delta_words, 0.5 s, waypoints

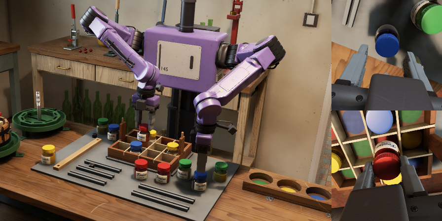R -44 656 1513, 0 100 0, -91 0 42, 43. L 159 680 1272, 0 100 1, 17 -1 99, 60. Base. Camera 789, 2 36 93, 100 -6 0

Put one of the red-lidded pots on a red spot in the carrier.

R down 34 away 1 close 10 L left 1 down 14 away 1 tipaway 0 B500500500
